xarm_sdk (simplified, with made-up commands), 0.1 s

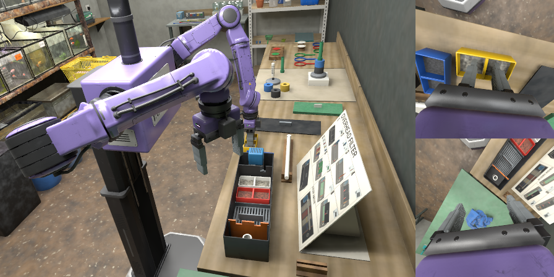R 400 -310 379, 0 0 -100, 64 76 0, 94. L 383 297 33, 0 0 -100, -2 100 0, 34. Base. Camera 552 -857 791, -26 81 -53, 96 25 -10
right.set_servo_cartesian([400.3, -310.3, 378.9, 179.9, 0.0, 139.8])
right.set_gripper_position(850)
left.set_servo_cartesian([382.7, 296.7, 32.7, -179.8, -0.1, -178.9])
left.set_gripper_position(309)
base.move(0.0, 0.0, 0.0)

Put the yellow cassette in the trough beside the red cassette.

right.set_servo_cartesian([400.0, -310.3, 379.0, 179.9, 0.0, 139.8])
left.set_servo_cartesian([383.0, 297.0, 32.4, -179.8, -0.1, -178.9])
base.move(0.1, 0.0, 0.0)
